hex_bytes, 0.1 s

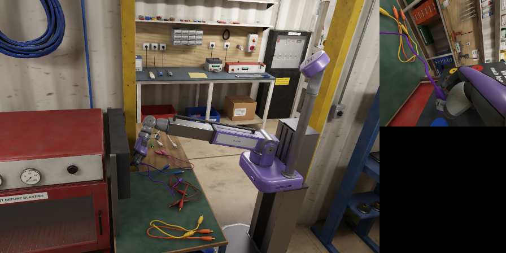R -225 867 1250, -50 85 -17, 29 -2 -96, 15, tips 13 33 121, 23 62 122, 5 62 122, -8 28 64, -17 31 56. Base. Camera 1157, 3 45 89, 100 -8 0

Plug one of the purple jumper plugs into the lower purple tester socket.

7EA7FE80E800800800FE58008008007FE7F3800800800800800800800800800800800800800
